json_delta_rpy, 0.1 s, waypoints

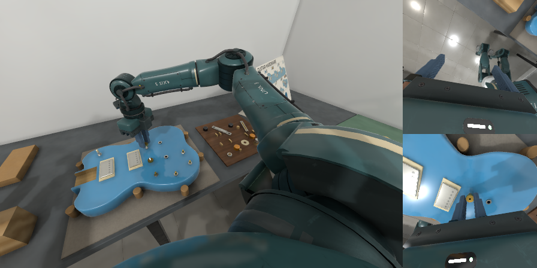R 512 -164 72, 0 1 -100, 46 -89 -1, 18. L 279 369 339, 0 0 -100, 0 -100 0, 110. Base. Head -43 39. Camera 91 -59 419, 56 -53 -63, -69 -73 0

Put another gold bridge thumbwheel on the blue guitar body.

{"right": {"position": {"x": 0.0, "y": 0.0, "z": -3.0}, "grip": 0.00}, "left": {"position": {"x": 0.2, "y": 0.1, "z": -0.7}}, "base": {"forward": 0.3, "left": 0.1, "turn_left": 0.0}, "head": {"pan": 0.8, "tilt": -0.1}}
